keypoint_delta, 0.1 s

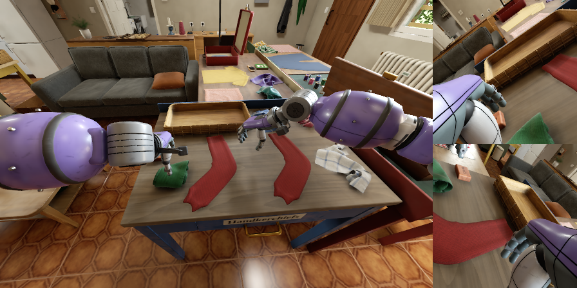R 128 390 393, 0 100 0, -77 0 64, 53, tips 15 13 124, 21 80 125, 4 81 125, -13 80 122. L -150 362 296, -1 100 8, 16 8 -98, 84, tips 15 3 124, 21 -96 125, 4 -96 125, -13 -96 121. Base. Head -5 45. Camera 1267, 0 71 71, 100 0 0

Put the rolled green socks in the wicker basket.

R500500500497500503504500497t500500500i500500500m500500500r500500500 L498512500502500485500500509t500508500i500493500m500492500r500492500 B500500500 E500501
